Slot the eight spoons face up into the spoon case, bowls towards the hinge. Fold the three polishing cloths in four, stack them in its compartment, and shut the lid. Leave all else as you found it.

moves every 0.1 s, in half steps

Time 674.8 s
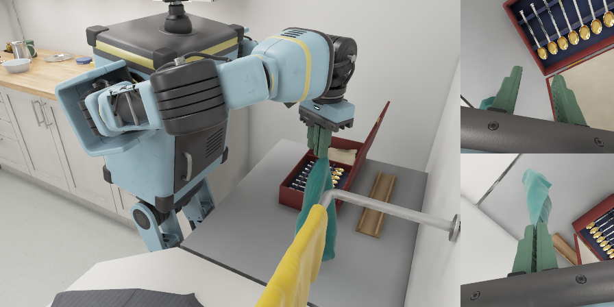C531 R546601414500600500448500586003e485548367 L563630476500600500596500529037e578581551

R478484504501472502500
R477484507500474500500
R479484506500474500500
R478484504500472500500
R478484504500472500500
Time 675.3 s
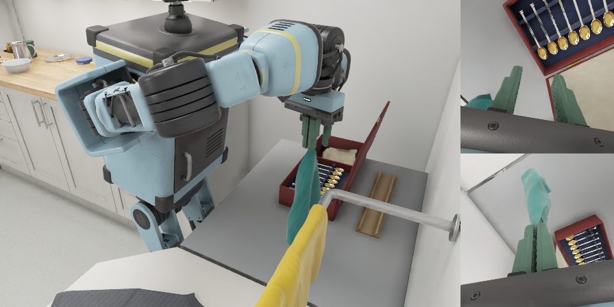C531 R540597416500600500428500569003e482548365 L563630476500600500596500529037e578581551

R480486505500476500500e489490496
R482488504500480500500
R485488505500482500500
R488492504500486500500
R492494502500490500500
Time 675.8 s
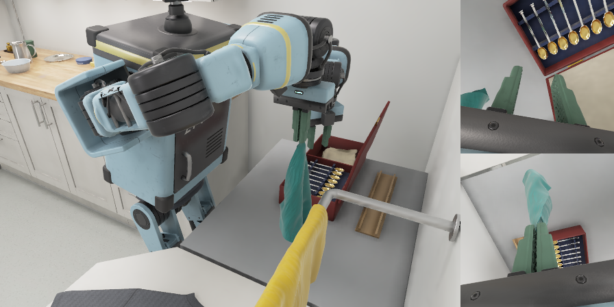C531 R535594417500600500416500555003e479546364 L563630476500600500596500529037e578581551

R496496500500494500500
R498498501500496500500
hold
hold
hold
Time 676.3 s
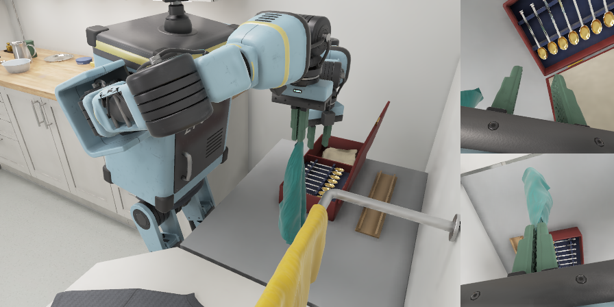C531 R535593417500600500414500551003e479546364 L563630476500600500596500529037e578581551

B496500500
B484500500
B469500499
B456500499
B449500499
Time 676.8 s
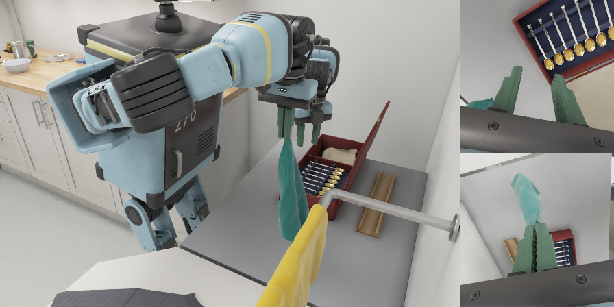C531 R528594421499600501414499551003e468546370 L556631480499600500596501529037e568581557

B448500499
B453501499
B464501499
B478500500
hold
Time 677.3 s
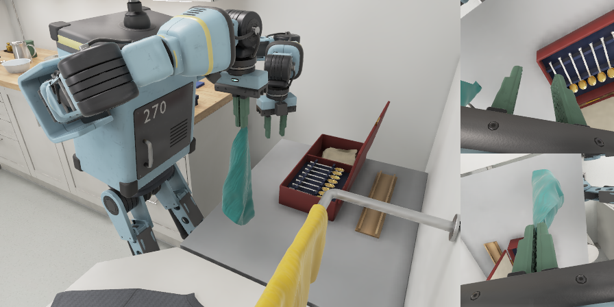C531 R504593435501600500414500552003e449546382 L533630493500600499596500529037e548581568

R508504494501500502500
hold
R502500499
hold
hold
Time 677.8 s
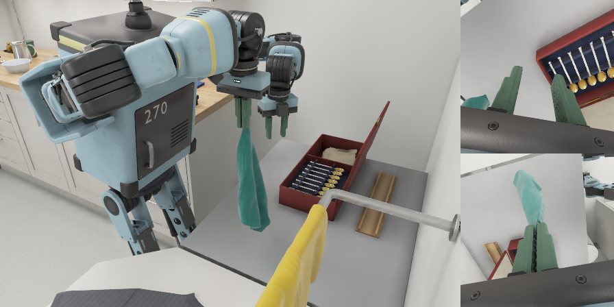C531 R505593434500600500414500552003e449546381 L533630493500600500596500529037e549581568

hold
hold
hold
hold
hold
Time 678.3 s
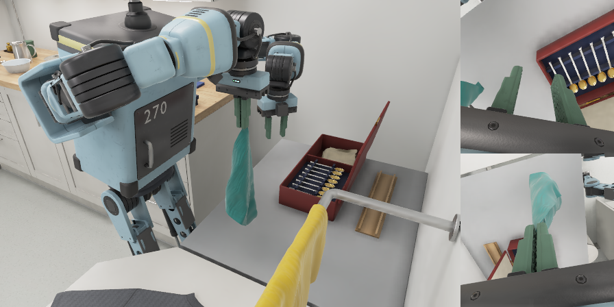C531 R505593434500600500414500552003e449546381 L533630493500600500596500529037e549581568

hold
hold
hold
hold
hold
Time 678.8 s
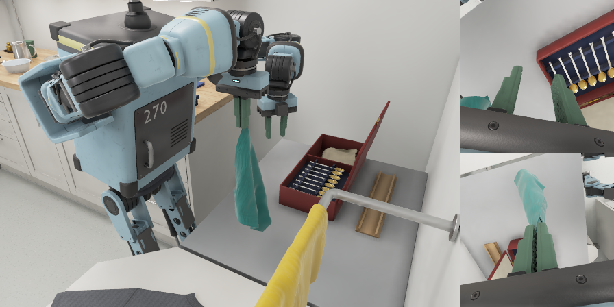C531 R505593434500600500414500552003e449546381 L533630493500600500596500529037e549581568

hold
hold
hold
hold
hold
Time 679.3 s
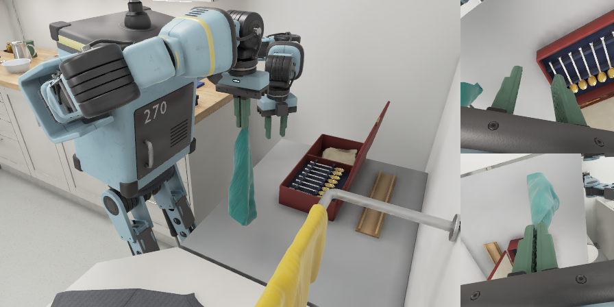C531 R505593434500600500414500552003e449546381 L533630493500600500596500529037e549581568

hold
hold
hold
hold
hold
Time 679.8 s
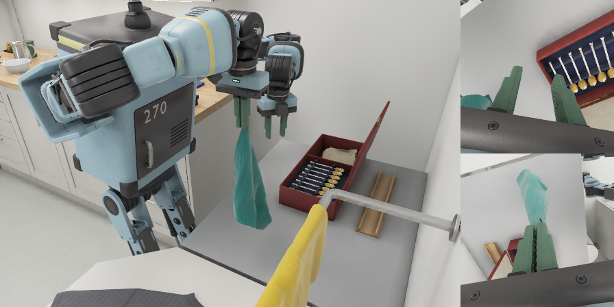C531 R505593434500600500414500552003e449546381 L533630493500600500596500529037e549581568

hold
hold
hold
hold
hold
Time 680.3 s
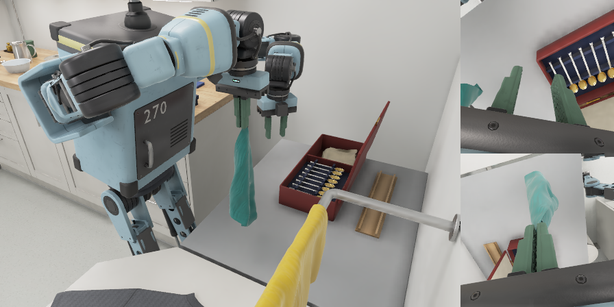C531 R505593434500600500414500552003e449546381 L533630493500600500596500529037e549581568

hold
hold
hold
R500500500500502500500 L499502498498502501500
R500500500500506500500 L499502498495504503500
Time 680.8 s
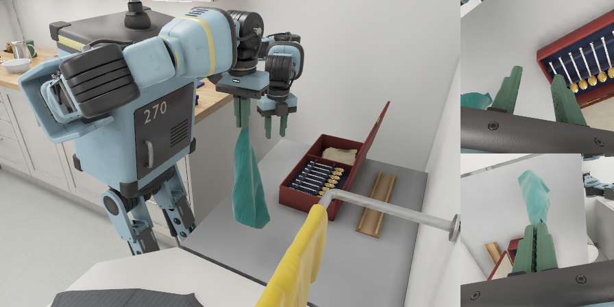C531 R505593434500600500415500552003e449546381 L533630493499600499596501528037e549581568

R499500498500512500500 L498502496490506503500
R499498498500518500500 L497502495487510504500
R499498498500522500500 L496504491483512506500
R499498498500526500500 L497506490480514505500
R499498498500528500500 L496506488477516507500
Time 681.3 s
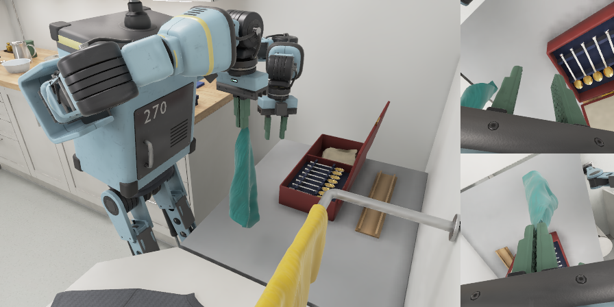C531 R505593434500600500425500567003e448545381 L532631491495599486598508518037e547583574

R498496496500530500500 L495506489475518508500
R498496496500530500500 L495506489477518507500
R499498498500530500500e494488501 L495504489477516507500
R499498498500530500500 L495504489478516509500
R499498498500530500500 L493506490478518509500
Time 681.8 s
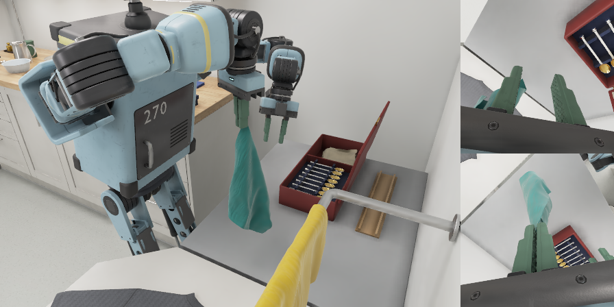C531 R504592433500600500445500584003e447543382 L531633488485594468599516501037e544588583

R498496496500530500500 L495504489475518508500
R498498496500530500500 L495504489475516508500
R499498498500530500500 L494504487477514507500
R499498498500530500500 L493506486476514505500
R498498496500530500500e492488502 L493506486475512504500
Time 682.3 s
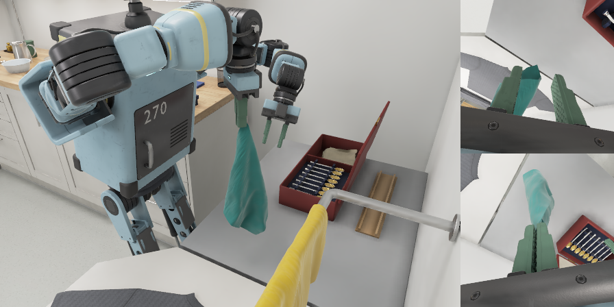C531 R504592432500600500471500596003e446541382 L529634485473583451596521481037e540592589

R498498496500530500500 L491506487475510504497
R498498496500528500500 L492506484475510504500
R499500498502530499500 L491508482474508502500
R499498498502530499500 L491506482476508501500
R496498497500530500500 L489506483476508501500
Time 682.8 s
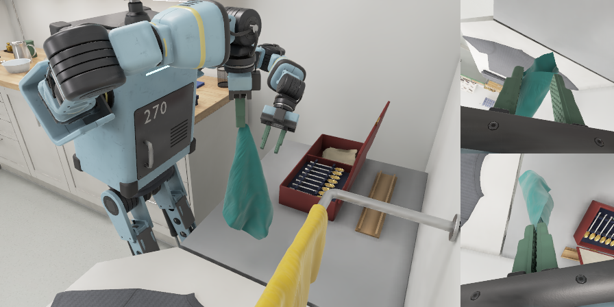C531 R504591432500600500503500600003e444539382 L527636480465567435593516466034e537596592

R498498496500530500500 L491506482474508502500e493516504
R498498496500530500500 L491506482475508504497e494518501
R498498496500530500500 L491506482475508504500e493524499
R499498498500530500500e493488504 L491506482474510502500
R499498498500528500500 L492506484476508501500
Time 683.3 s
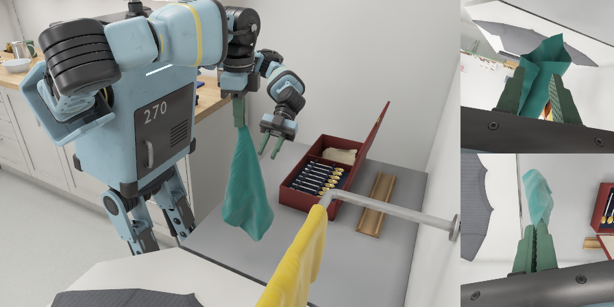C531 R503591431500600500529500596003e443537382 L525638476458551425589509456031e535603592

R499498498500526500500 L491504487476508501500
R498500496501524502500 L492506488480506501500
R498498496500518500500 L495504489485504501500
R499500498500512500500 L496502493489504501500
R500500500500508500500 L496502496492504502500
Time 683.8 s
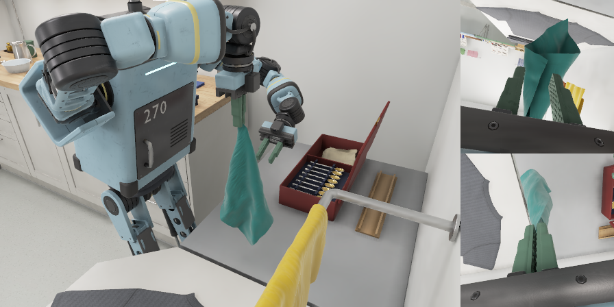C531 R503590430500600500549500587003e442536383 L523639472452536420586501449031e533610591

R500500500500504500500
R500500500500502500500
hold
hold
hold
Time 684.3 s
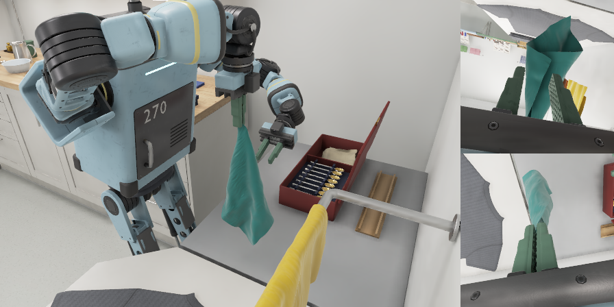C531 R503590430500600500551500586003e442536383 L522639472452534419586500449031e532611591

hold
hold
hold
hold
hold
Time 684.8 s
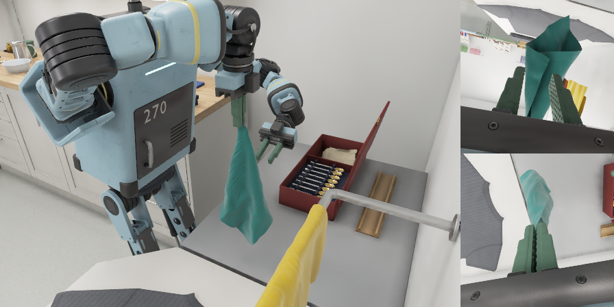C531 R503590430500600500551500586003e442536383 L522639472452534419586500449031e532611591

hold
hold
hold
hold
hold
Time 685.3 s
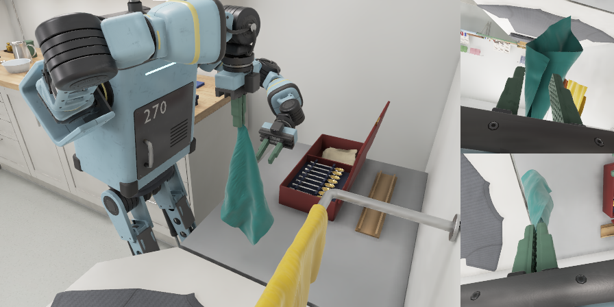C531 R503590430500600500551500586003e442536383 L522639472452534419586500449031e532611591

hold
hold
hold
hold
hold
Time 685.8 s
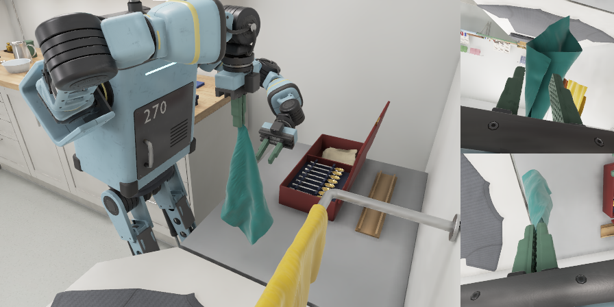C531 R503590430500600500551500586003e442536383 L522639472452534419586500449031e532611591

hold
hold
hold
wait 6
R500500500500498500500 L499500498
R500500500500494500500 L496500497
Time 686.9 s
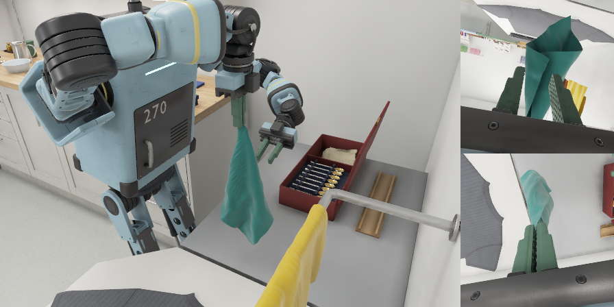C531 R503590430500600500551500586003e442536383 L522639472452534419586500449031e532611591

R500500500500490500500 L495500494
R500500500500486500500 L494498492
R500500500500480500500 L492498488
R500500500500476500500e499500498 L489498487
R500500500500474500500 L488498486498500501500
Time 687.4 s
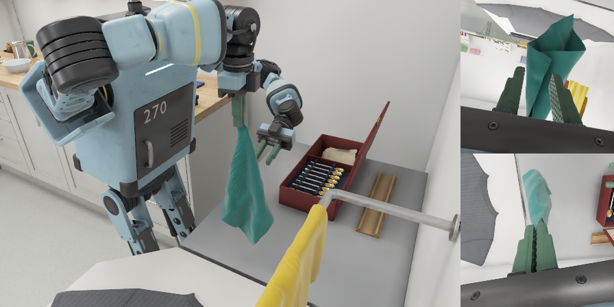C531 R503590430500600500536500593003e442536382 L520639469452534419586500449031e533611589

R498500501500472500500 L488498486
R500498500500470500500 L488496486
R500500500500472500500 L488498486
R500500500500472500500 L488498486
R500500500500470500500 L488498486
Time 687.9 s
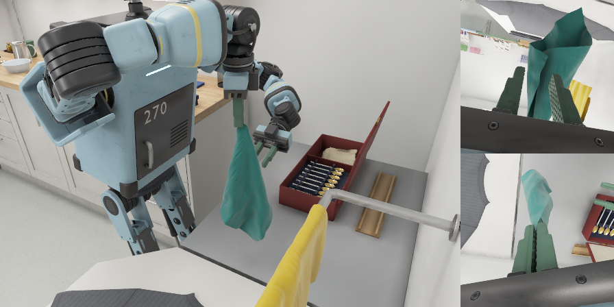C531 R503590430500600500509500600003e443539381 L517638465451533419586500449031e534613586

R500500500500472500500 L488498486498500501500
R500500500500472500500 L488498486e505498488
R500500500500472500500 L488498486
R500500500500472500500 L488498486
R500502500500472500500e503502501 L488500486
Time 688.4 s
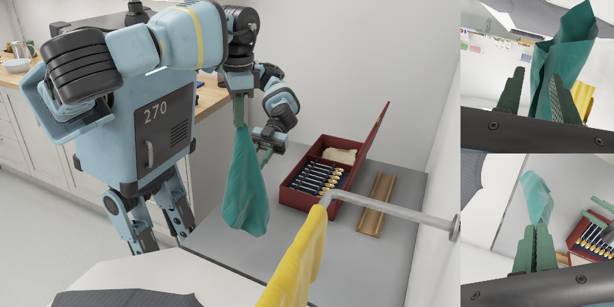C531 R503590430500600500482500598003e444541380 L514637461451532419586500449031e536613582

R500500500500472500500 L488498486
R500498500500472500500 L488498486498500501500
R500500500500472500500 L488498486
R500500500499472498500 L488498486
R500500500500472500500 L487498484
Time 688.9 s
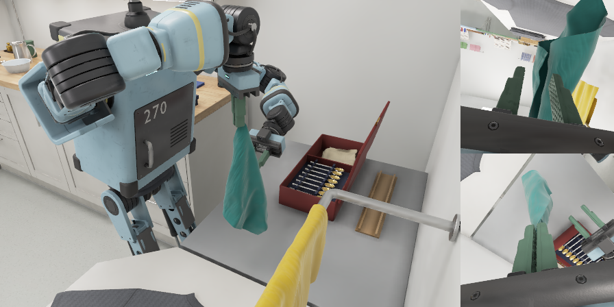C531 R503590430500600500456500590003e444542380 L511637457451531419586500449031e537614579

R500500500500472500500 L488500486
R500500500500474500500 L491498487
R500500500498478501500 L490498489
R500500500498482501500 L492498493
R500500500500488500500 L496498496498500501500
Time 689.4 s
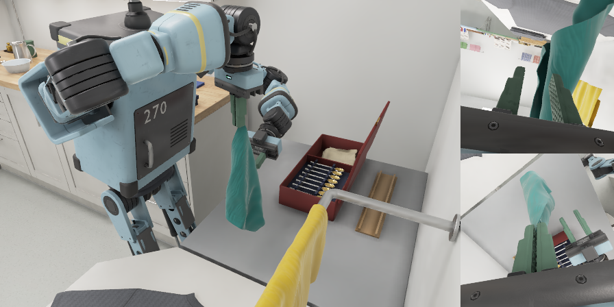C531 R503590430500600500437500578003e445544380 L508637454451531419586500448031e538615575

R500500500500492500500 L497500495
hold
hold
hold
hold
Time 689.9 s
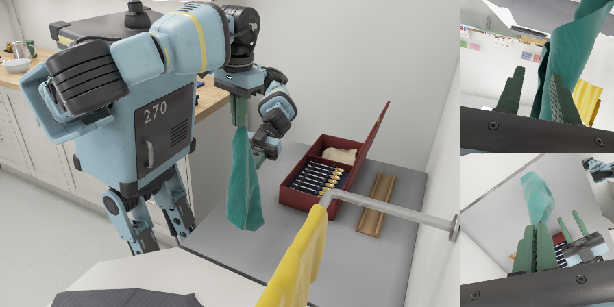C531 R503590430500600500434500575003e445544380 L507637453451531418586500449031e537615575

hold
hold
hold
hold
hold
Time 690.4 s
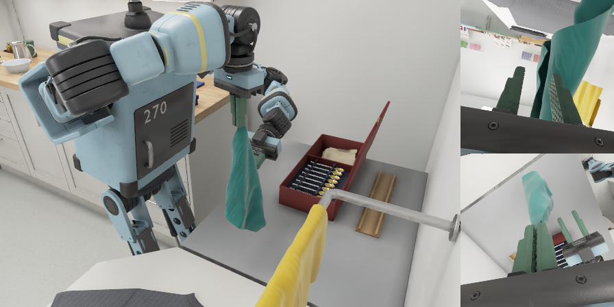C531 R503590430500600500434500575003e445544380 L508637453451531418586500449031e537615575

hold
hold
hold
hold
hold
